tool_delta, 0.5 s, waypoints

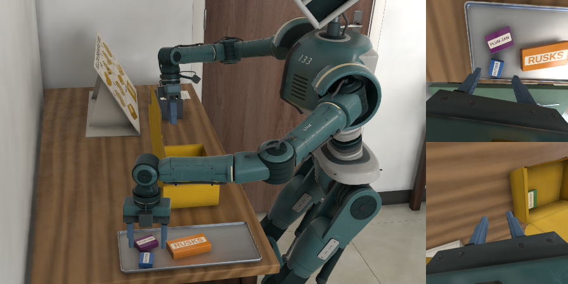R -97 854 1819, 7 95 -29, 21 -30 -93, 40. L -122 911 1219, 0 100 0, 100 0 1, 68. Base. Camera 976, 2 46 89, 100 -4 0

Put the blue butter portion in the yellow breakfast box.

R500500500 L501497544500500500493 B500500500
